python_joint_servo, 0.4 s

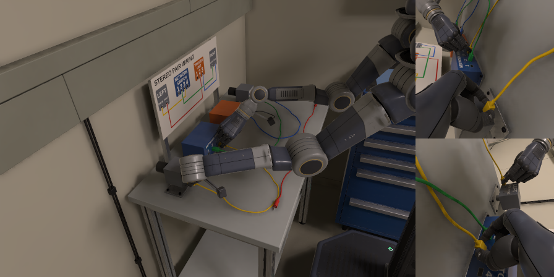R joints -19 44 -7 48 32 -49 -85, 648 91 44, 56 -1 -83, 4 100 2, 2, tips 15 34 124, 17 59 126, 7 45 63, -10 43 56, -22 42 51. L joints 25 55 12 32 39 -87 -139, 649 341 55, 55 -5 -84, 6 100 -1, 3, tips 16 -34 124, 16 -59 126, 7 -46 63, -10 -43 56, -22 -42 51. Torso joints 651. Base. Camera 206 966 736, 42 -72 -56, -89 -45 -9
right.servo_j([-0.337, 0.772, -0.116, 0.837, 0.562, -0.857, -1.477])
right.gripper.move(0.002)
right.move_thumb(0.015, 0.034, 0.124)
right.move_index(0.017, 0.059, 0.126)
right.move_middle(0.007, 0.045, 0.063)
right.move_ring(-0.010, 0.043, 0.056)
right.move_little(-0.022, 0.042, 0.051)
left.servo_j([0.428, 0.966, 0.214, 0.557, 0.677, -1.516, -2.422])
left.gripper.move(0.003)
left.move_thumb(0.016, -0.034, 0.124)
left.move_index(0.016, -0.059, 0.126)
left.move_middle(0.007, -0.046, 0.063)
left.move_ring(-0.010, -0.043, 0.056)
left.move_little(-0.022, -0.042, 0.051)
torso.move(0.651)
base.move(0.000, 0.000, 0.000)

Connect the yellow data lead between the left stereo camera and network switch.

right.servo_j([-0.336, 0.797, -0.113, 0.795, 0.571, -0.845, -1.492])
right.gripper.move(0.000)
right.move_thumb(0.018, 0.053, 0.118)
right.move_index(0.019, 0.039, 0.118)
right.move_middle(0.007, 0.044, 0.063)
right.move_ring(-0.010, 0.044, 0.056)
right.move_little(-0.021, 0.041, 0.052)
left.servo_j([0.430, 0.999, 0.212, 0.498, 0.675, -1.491, -2.434])
left.gripper.move(0.000)
left.move_thumb(0.017, -0.054, 0.116)
left.move_index(0.020, -0.039, 0.118)
left.move_little(-0.021, -0.041, 0.051)
